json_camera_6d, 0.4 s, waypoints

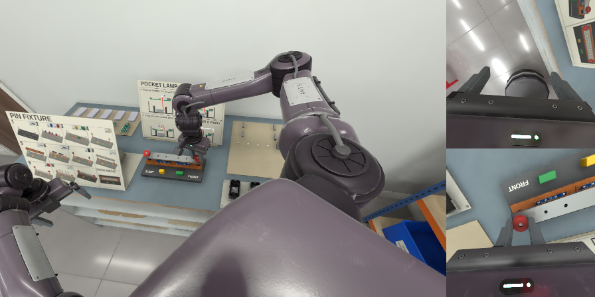R -108 37 715, 0 61 79, -93 -29 22, 27. L -515 201 569, 0 62 79, 65 -60 47, 110. Base. Head -49 52. Camera 681, 0 -62 -79
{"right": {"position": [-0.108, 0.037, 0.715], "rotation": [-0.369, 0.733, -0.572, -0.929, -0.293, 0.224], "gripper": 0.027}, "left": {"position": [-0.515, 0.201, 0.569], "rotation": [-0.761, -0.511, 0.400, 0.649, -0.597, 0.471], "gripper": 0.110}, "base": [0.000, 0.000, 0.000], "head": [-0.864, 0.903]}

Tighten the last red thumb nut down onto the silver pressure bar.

{"right": {"position": [-0.109, 0.037, 0.715], "rotation": [-0.957, 0.228, -0.179, -0.290, -0.755, 0.588], "gripper": 0.000}, "left": {"position": [-0.515, 0.202, 0.570], "rotation": [-0.761, -0.512, 0.399, 0.649, -0.598, 0.470], "gripper": 0.110}, "base": [0.000, 0.000, 0.000], "head": [-0.863, 0.903]}
